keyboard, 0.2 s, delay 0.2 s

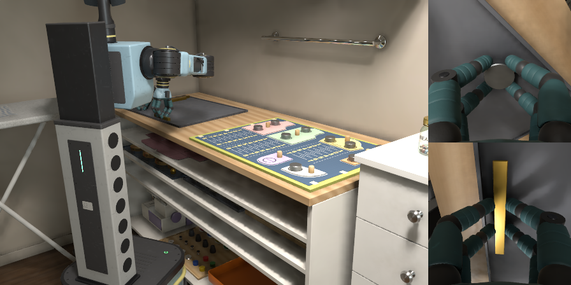R -269 484 1957, -9 99 -7, 77 12 62, 8, tips 19 -11 130, 19 13 131, -19 13 131, -19 -12 131. L -394 484 2151, 0 100 0, -98 0 19, 13, tips 19 14 131, 19 -16 131, -19 -17 131, -19 15 131. Base. Camera 506, -1 31 95, 100 4 0

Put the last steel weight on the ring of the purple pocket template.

R> r4 w1 x8 thumb 0 -1 0 L> r3 x13 index 0 2 -2 middle 0 2 -2 ring 0 -2 -2
